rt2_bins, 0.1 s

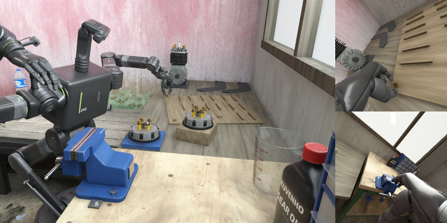R 327 -376 304, 35 0 -94, 94 1 35, 96, tips 15 -12 123, 21 106 124, 4 106 125, -13 107 122, -28 104 102. L 200 603 38, 0 0 -100, -34 -94 0, 13, tips 15 -27 125, 15 -67 125, 6 -44 74, -10 -41 66, -22 -39 60. Base. Camera 1056 -906 541, -46 82 -34, 87 50 2

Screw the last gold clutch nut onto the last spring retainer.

0 128 128 128 128 128 128 0 128 128 128 128 128 128 128 128 128 128 128 128 128 128 128 128 128 125 128 128 128 218 128 128 128 128 128 128 128 128 128 128 128 128 128 128 128 128 128 128
